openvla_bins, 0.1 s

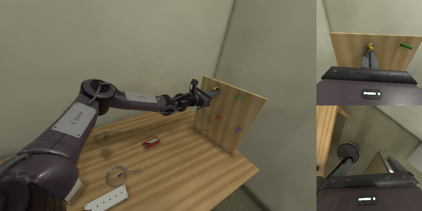R 595 209 60, 0 80 61, 88 28 -37, 110. L 290 -65 680, 90 -24 37, 44 55 -71, 4. Base. Head 28 37. Camera 1462, 0 -80 -61

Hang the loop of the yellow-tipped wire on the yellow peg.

128 128 128 128 128 128 255 128 128 128 128 128 128 1 128 128 128 128 128
